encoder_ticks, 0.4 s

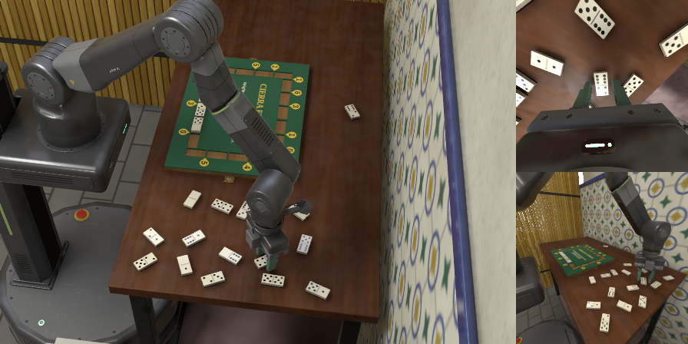R joints 19 62 76 0 42 -54, 571 -244 21, 0 0 -100, 58 -82 0, 38. Torso joints 480. Base. Camera 659 -1175 1373, -8 66 -75, 99 13 1
2263,2754,2910,2048,2528,1433,38,480,0,0,2048

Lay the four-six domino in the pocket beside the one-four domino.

2263,2758,2910,2047,2523,1434,38,480,0,0,2048
